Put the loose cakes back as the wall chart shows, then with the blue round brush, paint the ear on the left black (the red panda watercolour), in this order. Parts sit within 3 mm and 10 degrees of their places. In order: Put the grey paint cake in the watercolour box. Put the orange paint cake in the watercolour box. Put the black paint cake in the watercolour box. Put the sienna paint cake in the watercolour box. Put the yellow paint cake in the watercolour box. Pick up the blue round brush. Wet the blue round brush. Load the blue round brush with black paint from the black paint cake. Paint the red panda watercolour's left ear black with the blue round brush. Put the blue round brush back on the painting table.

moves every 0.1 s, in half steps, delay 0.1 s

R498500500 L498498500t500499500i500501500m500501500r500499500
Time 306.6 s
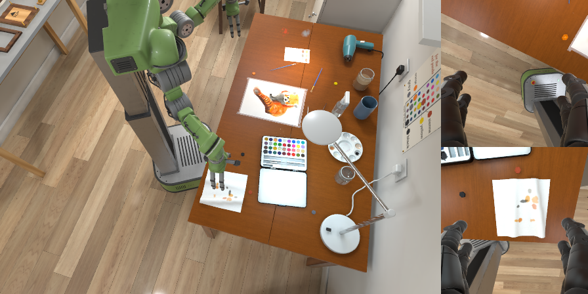C565 R495787355511599499481501402126t518426647i518574647m482574647r482426647e451755415 L510787565508599494515493401126t518574647i518426647m482426647r482574647e447744522

L514492502504498496500t500494500i500506500m500506500r500494500
L540480505510494490500t500488500i500512500m500512500r500488500
L568476510516488484500t500489500i500512500m500512500r500488500
L590482516519484478500t500491500i500511500m500511500r500489500
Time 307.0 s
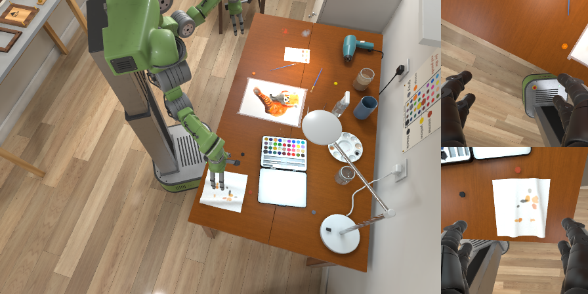C565 R495787355511599499481501402126t518426647i518574647m482574647r482426647e451755415 L518784567515599501519498402110t518563647i518437647m482437647r482563647e450745522

L604488518521484473500t500494500i500511500m500511500r500489500
L608492517519484470500t500495500i500511500m500511500r500489500
L608496517519482468500t500495500i500511500m500511500r500489500
L608498517519482466500t500493500i500511500m500511500r500489500
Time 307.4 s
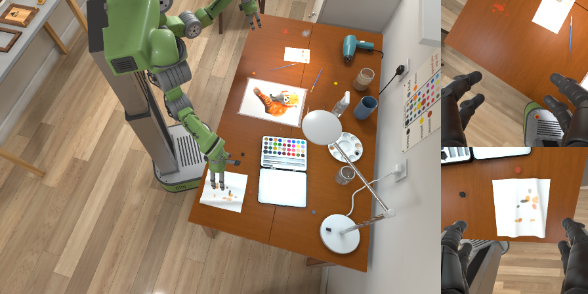C565 R495787355511599499481501402126t518426647i518574647m482574647r482426647e451755415 L542782571533593518532506406090t518556647i518450647m482450647r482550647e458748524

L608502517517484464500t500492500i500511500m500511500r500489500
L608508517515484462500t500491500i500512500m500512500r500488500
L606518520513484462500t500491500i500512500m500512500r500488500
L602528518511486464500t500491500i500512500m500512500r500488500
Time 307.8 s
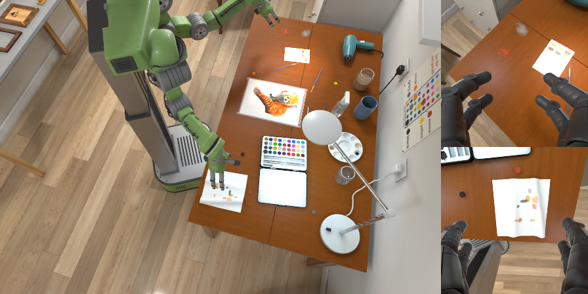C565 R495787355511599499481501402126t518426647i518574647m482574647r482426647e450755415 L567784576551580532546506411065t518545647i518464647m482464647r482536647e466751524

L588536514507488468500t500492500i500505500m500505500r500495500
L568546510505492472500t500489500i500505500m500505500r500495500
L542548507506496480500i500501500m500501500r500499500
L518542504504498490500t500492499i500515497m500514497r500486497
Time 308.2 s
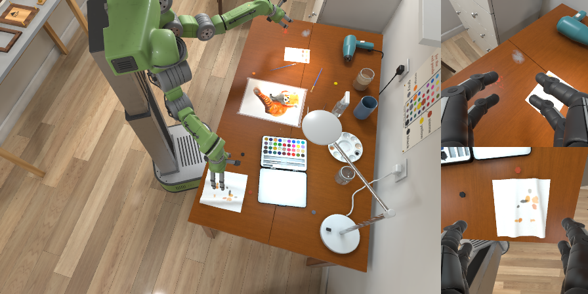C565 R495787355511599499481501402126t518426647i518574647m482574647r482426647e450755415 L583793579563568539552501415046t518533647i518471647m482471647r482529647e473753525

L504526500t500498500i500501500m500501500r500499500
L498512500t500494499i500506499m500506499r500494499
L498502500500500498500t500498500i500494501m500495501r500505501
hold
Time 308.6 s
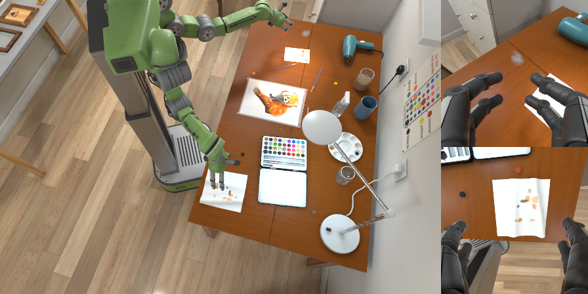C565 R495787355511599499481501402126t518426647i518574647m482574647r482426647e450755415 L584797579564566539552500415035t518527646i518476646m482476646r482524646e473754525

hold
Li500498500
L496498500
hold
hold
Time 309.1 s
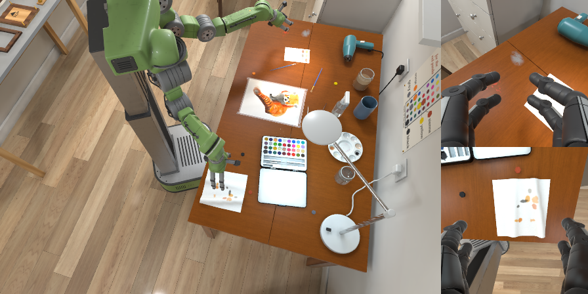C565 R495787355511599499481501402126t518426647i518574647m482574647r482426647e450755415 L584797579564566539552500415040t518528646i518472647m482473647r482527647e473754525

hold
B500499497
B501496490
L498498498 B501491481
B502487472
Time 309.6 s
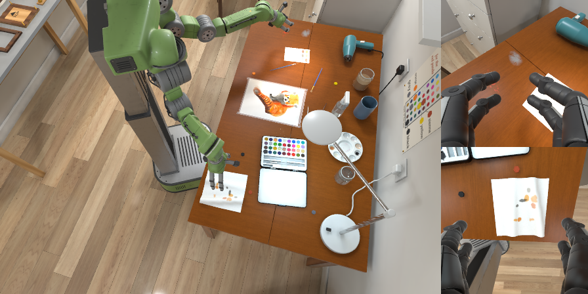C565 R493787353511599498479501402126t518426647i518574647m482574647r482426647e450755413 L587797576565566538551500414040t518528646i518472647m482472647r482528647e475754522

B502483462
B503479454
B503475446
B503473439
